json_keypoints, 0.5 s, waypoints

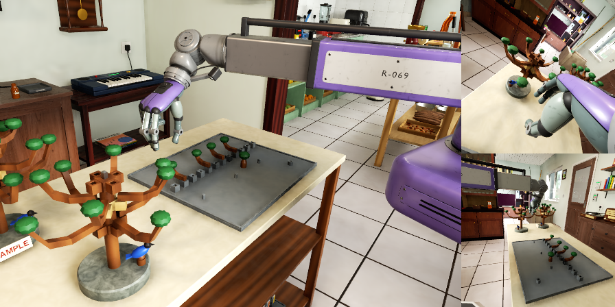R 535 446 220, -11 3 -99, -26 97 6, 46, tips 15 15 122, 24 79 123, 6 71 123, -9 31 78, -18 32 70. Base. Camera -132 765 531, 72 -55 -42, -59 -81 5
{"arm": {"points": [548.6, 442.9, 338.9, 543.3, 414.6, 217.9, 526.6, 478.0, 221.6], "thumb": [14.8, 14.5, 122.0], "index": [23.8, 79.0, 122.9], "middle": [6.1, 71.4, 122.9], "ring": [-9.0, 31.1, 78.3], "little": [-18.5, 32.4, 70.3]}, "base": [0.0, 0.0, 0.000]}

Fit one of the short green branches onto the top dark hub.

{"arm": {"points": [634.2, 343.8, 209.6, 649.4, 327.4, 89.8, 636.1, 368.7, 90.3], "thumb": [15.0, 28.6, 122.1], "index": [23.8, 64.9, 123.0], "middle": [6.1, 65.4, 122.9], "ring": [-9.2, 31.0, 77.8], "little": [-17.9, 32.7, 70.6]}, "base": [0.1, -0.3, 0.000]}
